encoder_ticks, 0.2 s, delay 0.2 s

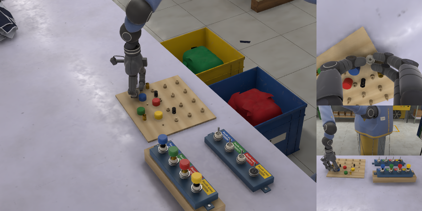R joints 10 119 -43 99 -54 24 -102, 409 -897 913, 0 2 -100, -97 -24 0, 12, tips 0 -18 158, 15 18 160, -15 15 160. Torso joints 625. Base. Camera 1848 -162 2124, -71 -32 -62, -38 92 -4
2159,3401,1557,3169,1430,2324,892,12,0,-18,158,15,18,160,-15,15,160,625,0,0,2048

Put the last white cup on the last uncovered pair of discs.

2162,3413,1562,3170,1423,2336,891,9,0,-17,158,15,15,160,-15,14,159,625,0,0,2048
